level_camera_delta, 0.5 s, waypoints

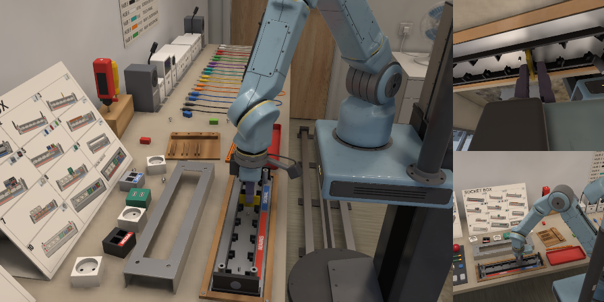R 54 510 695, 0 100 0, 14 0 99, 13. Base. Camera 1405, 0 50 87, 100 -1 0

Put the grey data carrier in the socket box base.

R474464509500483500539 B500499500
